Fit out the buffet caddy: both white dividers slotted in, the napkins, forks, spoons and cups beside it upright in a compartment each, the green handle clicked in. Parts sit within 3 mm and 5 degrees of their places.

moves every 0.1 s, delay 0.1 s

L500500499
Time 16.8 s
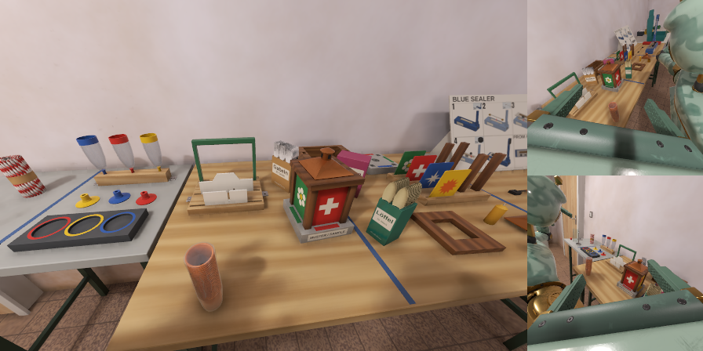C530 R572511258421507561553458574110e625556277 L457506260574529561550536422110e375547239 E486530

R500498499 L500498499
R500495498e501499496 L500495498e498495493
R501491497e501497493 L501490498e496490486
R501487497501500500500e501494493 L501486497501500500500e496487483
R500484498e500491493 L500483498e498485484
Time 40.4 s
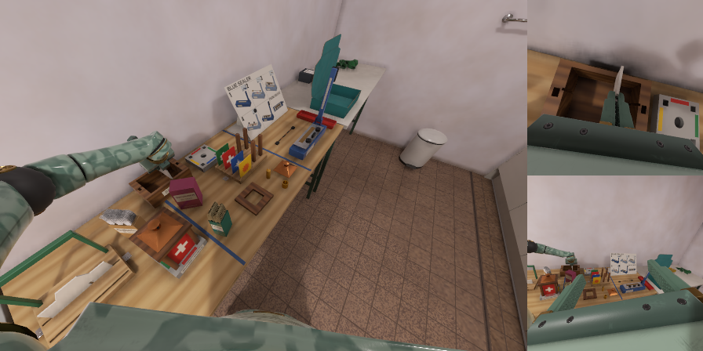C549 R582507271446507584575459551110e630572238 L391633377454582535558498581003e393562293 E506549

L501501501
L500502500
hold
hold
hold
L500500500e501496502
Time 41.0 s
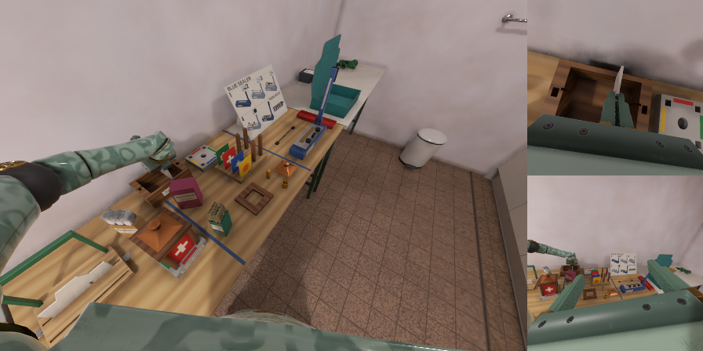C549 R582507271446507584575459552110e630572238 L391634377453582533558501581003e395561295 E506549

L500502500e502496503
L500504500e502498502
L500506499e502500502
L500505500e502500502
L500505500e503500503
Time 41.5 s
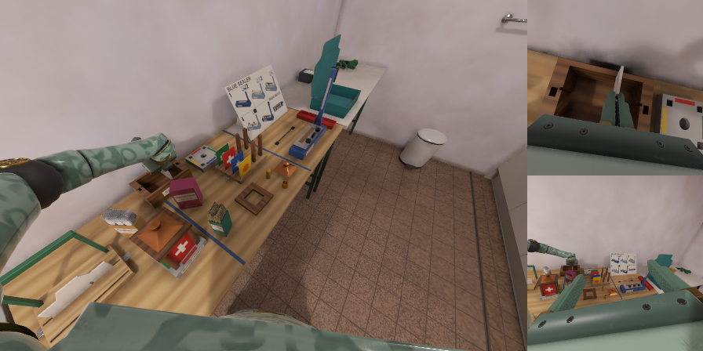C549 R582507271446507584575459552110e629572239 L391636377453582533558500581003e396560296 E506549

L501505499e503499503
L500505500e503499502
L500505500
L500505500
L500505499
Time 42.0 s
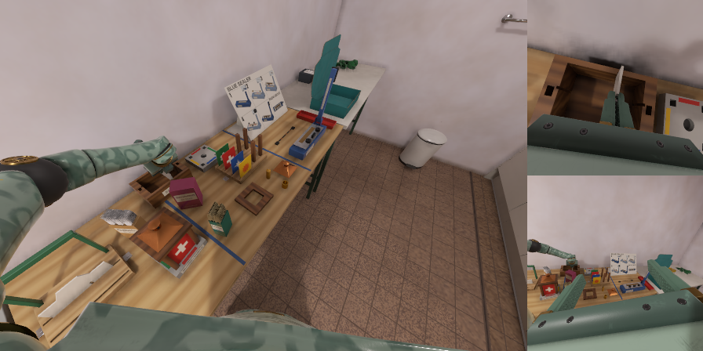C549 R582507271446507584575458551110e629572239 L391639377453582533558500581003e397560298 E506549

L500505499
L500505500
L500505500
L500505500
L500505500
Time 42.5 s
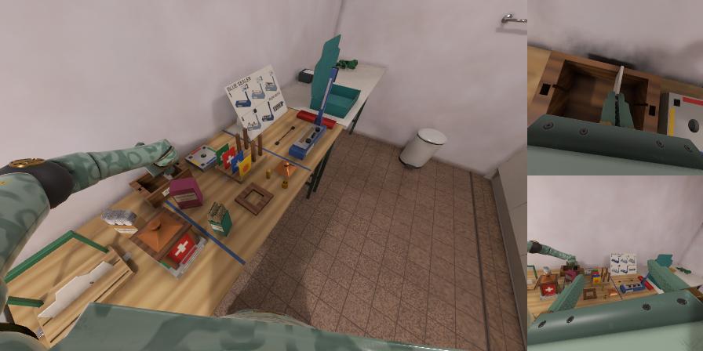C549 R582507271446507584575459552110e629572239 L391642377453582533558500581003e399562298 E506549

L500505500
L500505500
L500505500
L500505499
L501505499
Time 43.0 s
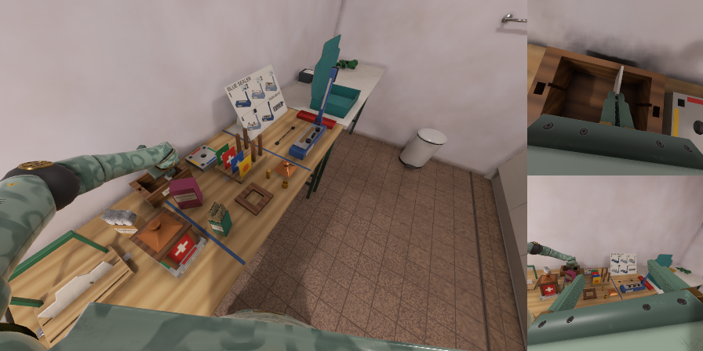C549 R582507271446507584575459552110e629572239 L391644377453582533558500581003e400564298 E506549

L500505500
L500504500
hold
hold
hold
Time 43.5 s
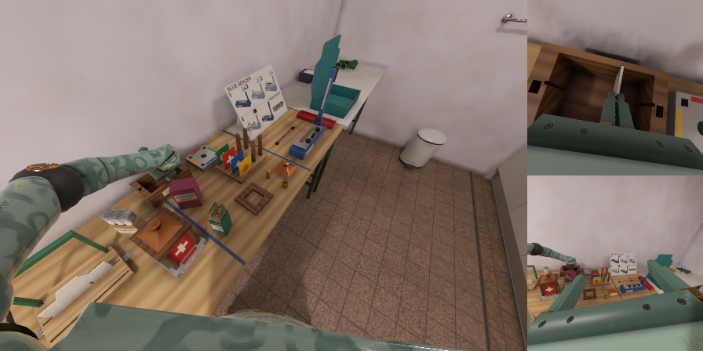C549 R582507271446507584575458551110e629572239 L391646377453581534558500581003e401565298 E506549

L500501500500500500516
hold
hold
hold
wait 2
L500490499
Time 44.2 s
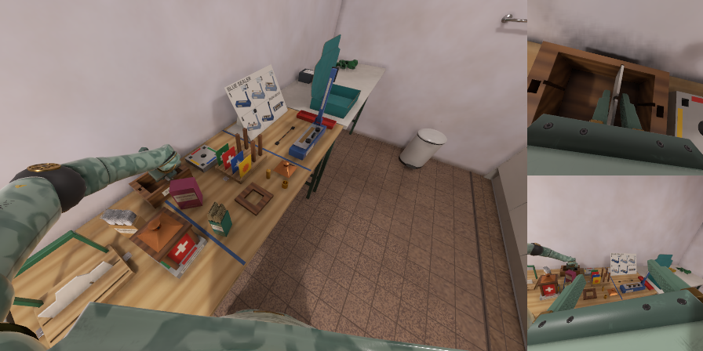C549 R582507271446507584575459551110e629572239 L391647377453581534558500581019e401565298 E506549

L500479499
L499469497500501500500
L499463495500503500500
L497458488500506500500
L495454481499510500515
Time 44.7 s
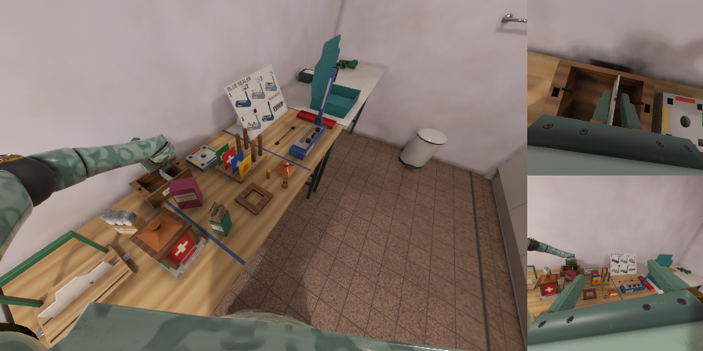C549 R582507271446507584575459552110e629572239 L391633376454581535561500579019e394558296 E506549

L494452476499512500500
L495452475500513499500
L495454474500513499500
L494457471500514500500
L493461466499516500500
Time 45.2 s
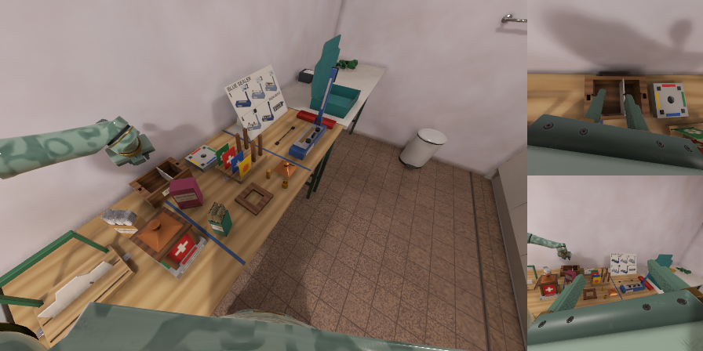C549 R582507271446507584575459552110e629572239 L388609363463582545577500564034e376544280 E506549

L492466460499517500500
L491473456500518500500
L490480453500518500500
L490486451499518500500
L490491449499518500500e493502432
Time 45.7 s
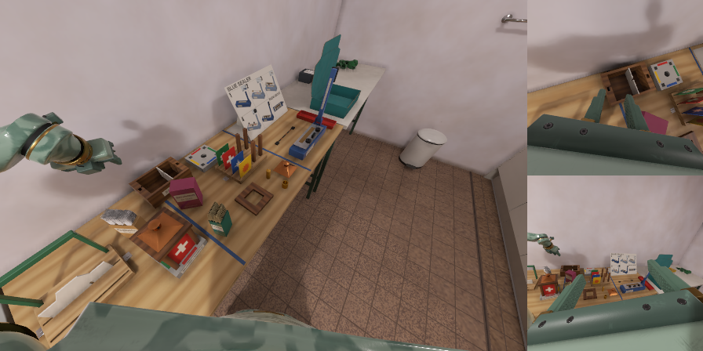C549 R582507271446507584575458552110e629572239 L384594341478582553593500537034e364539251 E506549

L490496448500518500500e500505429
L490499448500519500500e507504430
L490501447499519499500e513500433
L490504447499518499500e518497435
L490507449500518500500e522496442
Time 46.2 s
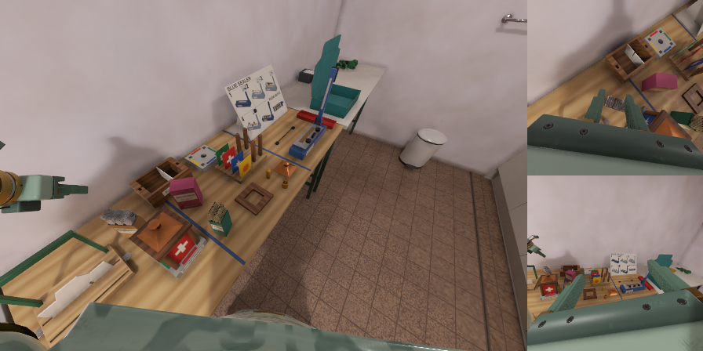C549 R582507271446507584575458552110e630572239 L379592314497582557600500505034e365540216 E506549

L490512449500518500500e525496448
L490519451500518500500e524496458
L491524453500518500500e522499467
L492529457500518500500e518503475
L492534459499517500500e514509483
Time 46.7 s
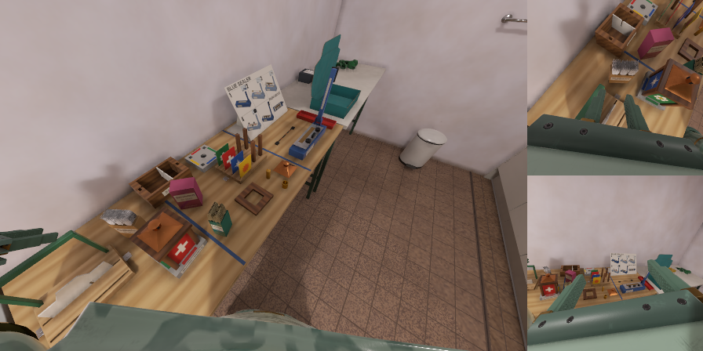C549 R582507271446507584575458552110e629572239 L374602288515582555596500473034e377538190 E506549

L493538464499516500500e508506490
L495541467500515500500e501498499
L495541471500513500500e494493507
L495539475499512501500e493498508
L496530481499509501500e495504506
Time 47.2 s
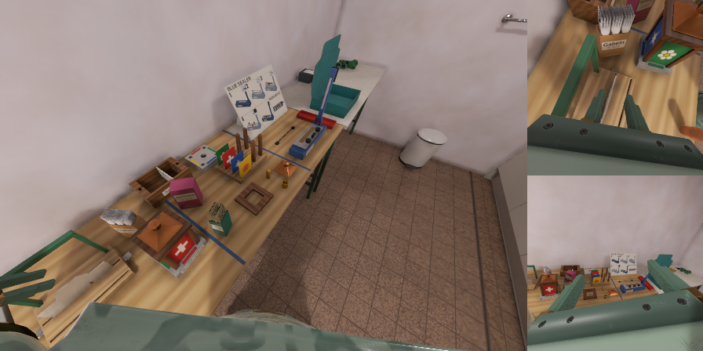C549 R582507271446507584575458552110e630572239 L371622270529582549586500449034e380540186 E506549

L497520487500506501500
L498509493500503500500
L499503498
hold
hold
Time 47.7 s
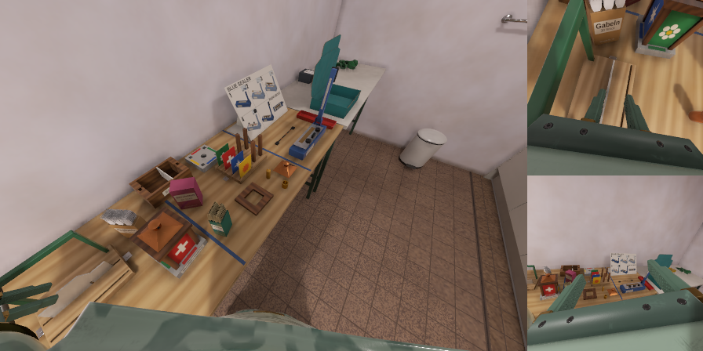C549 R582507271446507584575458551110e629572239 L370630266533582547582500442034e379542188 E506549

hold
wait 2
L501505505
L502512511500501501500
L501517513
L500519511
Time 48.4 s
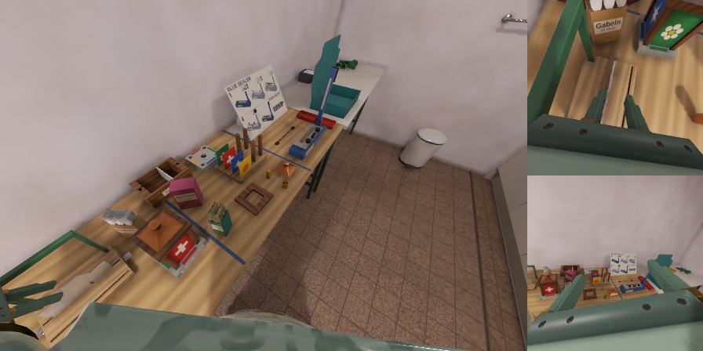C549 R582507271446507584575458551110e629572239 L370632268533582546581500442034e377544190 E506549

L500520508
L500519505500500500488
L500517503
L500514501
L499508500
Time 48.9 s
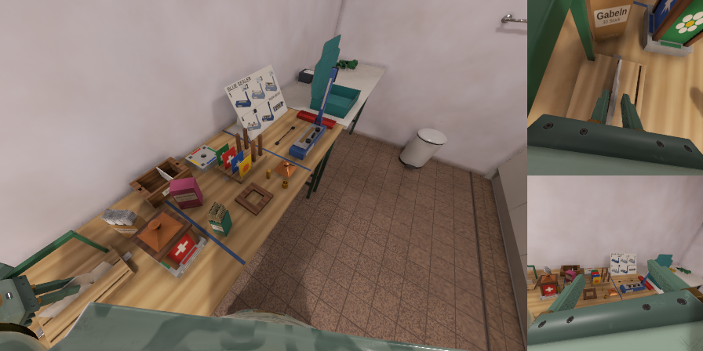C549 R582507271446507584575458552110e629572239 L371642272533582546581500442022e374550195 E506549

hold
hold
L500500499500500500478
hold
hold
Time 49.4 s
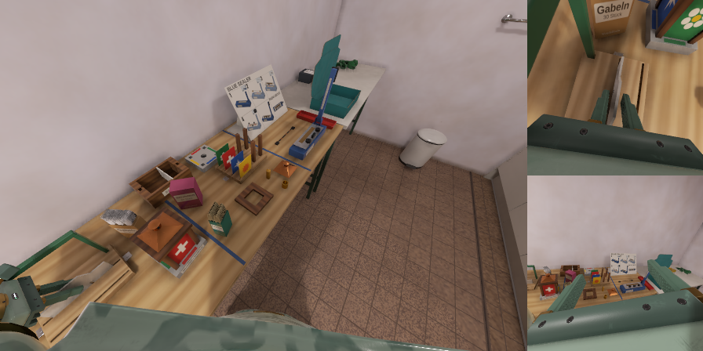C549 R582507271446507584575458551110e629572239 L370644272533582546581500442020e374552196 E506549

hold
hold
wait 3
L500492500
L501484500e502492494
L502479499
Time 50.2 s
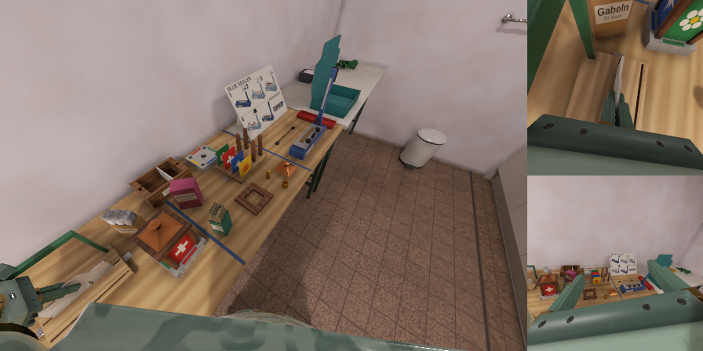C549 R582507271446507584575458551110e630572239 L370642272533583546581500442003e375551196 E506549

L505477498
L511473498
L518469501501500501500
L525464509
L529460517501500501500e502475497
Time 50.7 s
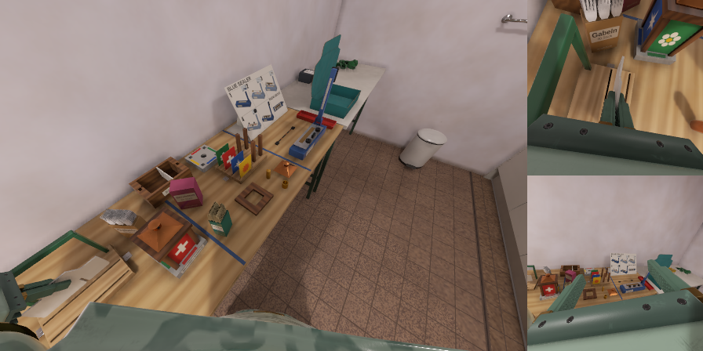C549 R582507271446507584575458551110e630572239 L376628272531583547581502442003e376542191 E506549

L530459522501500501500e500477501
L530460525502500502500e498479505
L529463530502500502500e493483513
L527468536502500502500
L524474543502500502500
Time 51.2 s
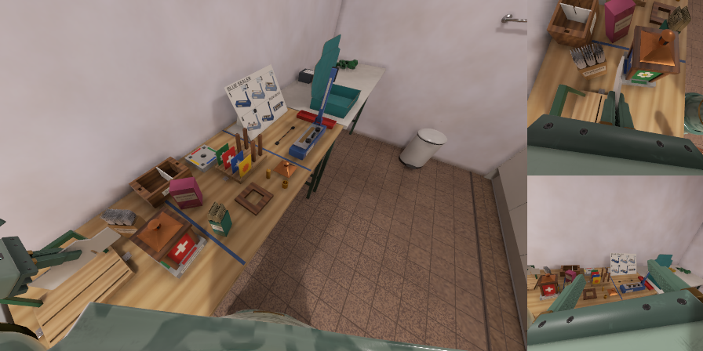C549 R582507271446507584575458551110e630572239 L391607285528583548581506442003e375529193 E506549

L521480548503500502500e480505541
L517486552503500502500e479512546
L514491553502500502500e481515552
L512495555502499502500
L510498555502499502500
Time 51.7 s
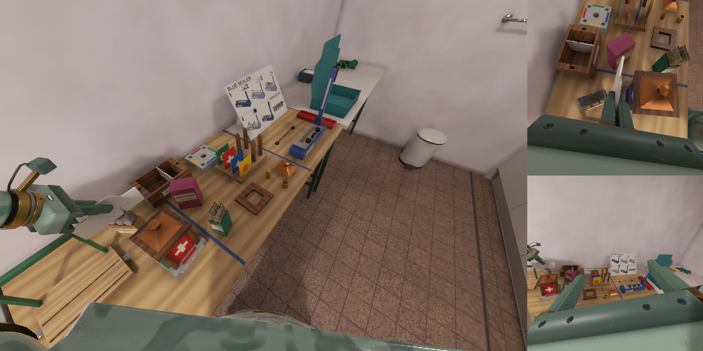C549 R582507271446507584575458551110e630572239 L401599311526582551581511442003e365531215 E506549

L507500556502500503500
L505503555502500503500
L502507555502499502500
L498510555503499502500
L492515553503500503500
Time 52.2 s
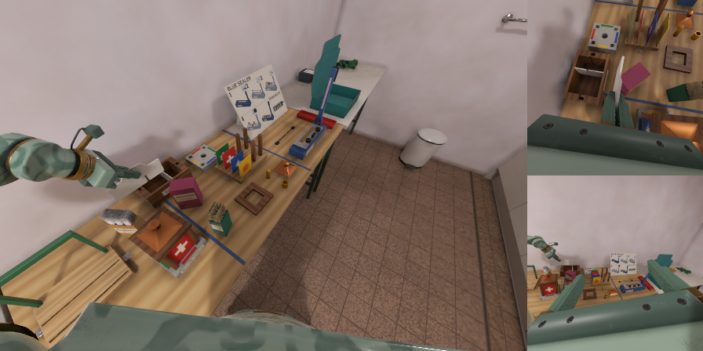C549 R582507271446507584575458551110e630572238 L404601341522581554580516443003e362538245 E506549

L487520550502500503500
L480525546502499503500e513511539
L475529541502499503500e514511535
L475532535e514513529
L478534528502499502500e514516525
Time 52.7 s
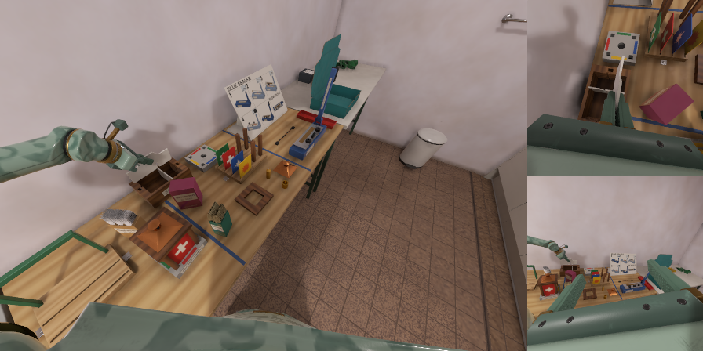C549 R582507271446507584575458551110e630572239 L396613366519581556579521443003e369545266 E506549

L484530518
L491524507
L495514500500500501500
hold
hold
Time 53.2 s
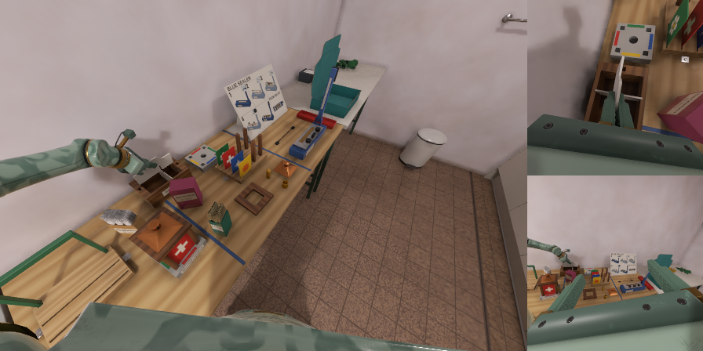C549 R582507271446507584575458551110e630572239 L391625372517580557579523444003e374551275 E506549

hold
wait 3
L500501500
L500503500
L500505500
L500505500
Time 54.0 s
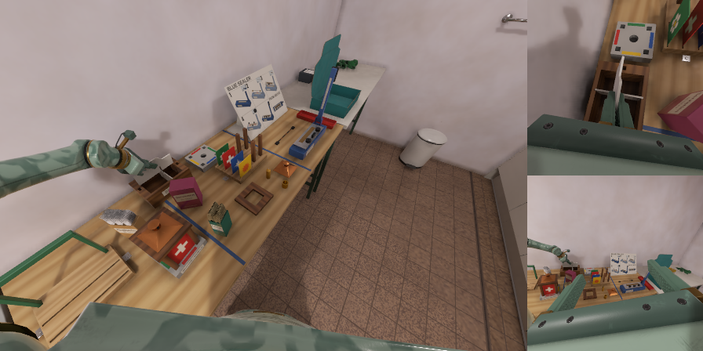C549 R582507271446507584575459552110e630572239 L391626372517580557579523444003e374551275 E506549

L500505500
L500504500
L501503499
hold
L502502498
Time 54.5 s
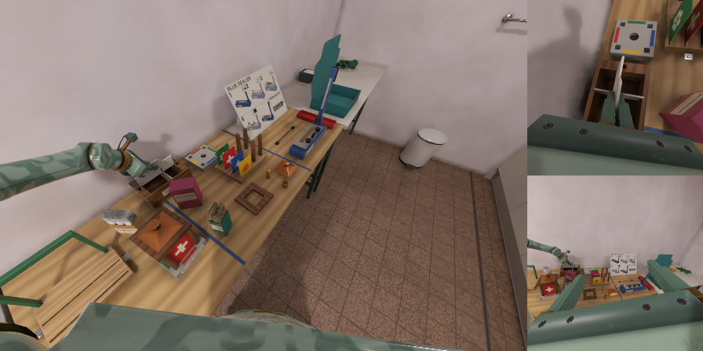C549 R582507271446507584575458551110e630572239 L391628372517580558579524444003e374553276 E506549

L503502498500500500500
L503502497
L502500498499500499500
L501500499498500497500
L500500500497500495500
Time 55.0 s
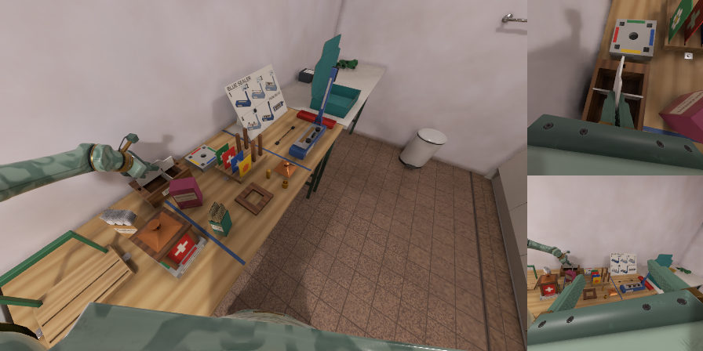C549 R582507271446507584575459552110e630572238 L392629371517580558579524444003e374552275 E506549

L500501501496500494500
L498501501496500494500
L498501501496500494500
L497501501496500494500
L497500501496500494500
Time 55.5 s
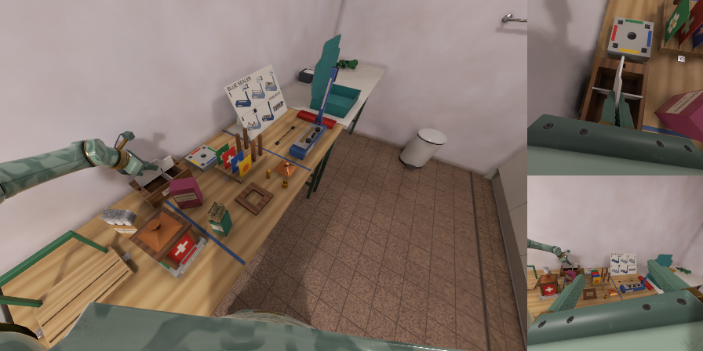C549 R582507271446507584575458552110e630572239 L390629372525582552581512442003e376554277 E506549

L497500502496500495500
L497500503496500495500
L498501502498500496500
L499503501
hold
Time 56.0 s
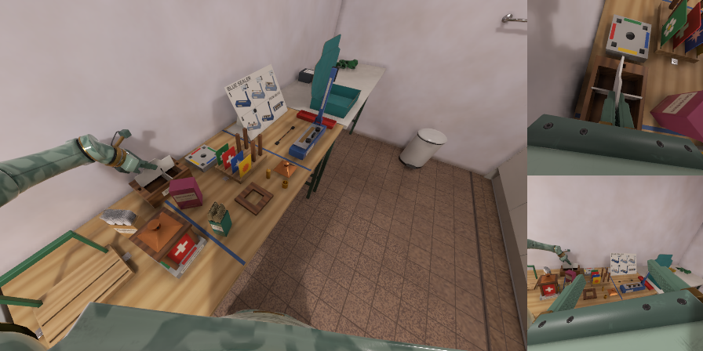C549 R582507271446507584575459552110e630572238 L389630373532582547581502442003e379556281 E506549

hold
hold
L500501500
L500504500
L500505500
L500505500
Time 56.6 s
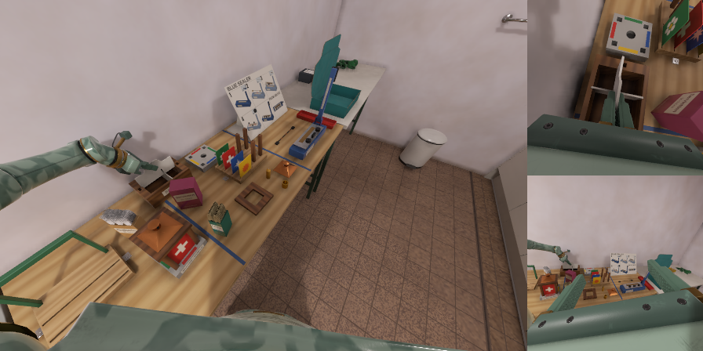C549 R582507271446507584575458551110e630572239 L389631373532582547581502442003e380557281 E506549

L500505499
L500505499
L500505500
L500505500
L500505500
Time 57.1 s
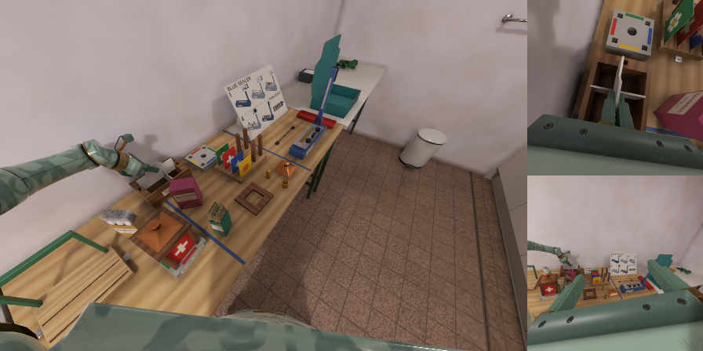C549 R582507271446507584575458552110e630572239 L389634373532582547581502442003e381559282 E506549

L500505500
L500505500
L500505500
L500505500
L500505499
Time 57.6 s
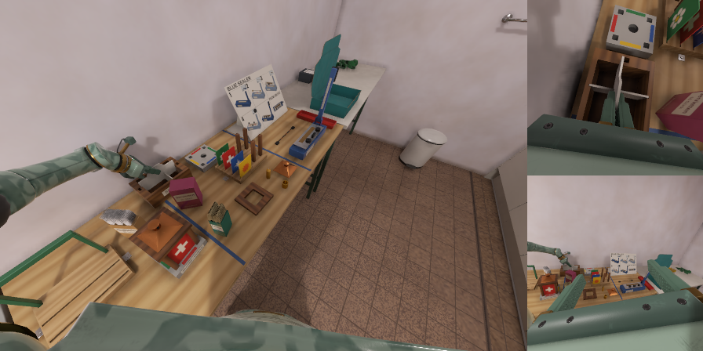C549 R582507271446507584575459552110e630572239 L389637373532582547581502442003e382561283 E506549

L500505499
L500506500
L500505500
L500505500
L500505500
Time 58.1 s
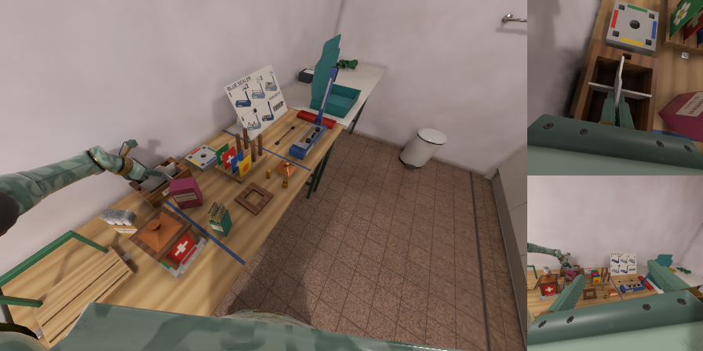C549 R582507271446507584575459552110e630572238 L389640373532582547581502442003e383563283 E506549

L500505500
L500505500
L500505499
L500504499
hold
